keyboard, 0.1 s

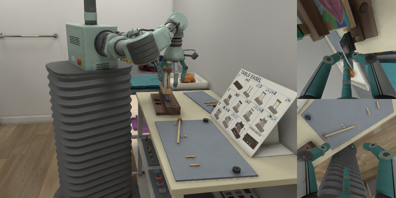R 113 288 1074, 0 100 0, -83 0 -56, 93, tips 0 -54 147, 47 27 147, -47 27 147. L 64 343 1679, 58 81 -12, -81 55 -19, 2, tips 0 14 146, 6 -2 146, -7 -3 147. Base. Camera 571, 1 33 94, 100 -2 0

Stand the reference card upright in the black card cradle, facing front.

L> d2 f2 x2
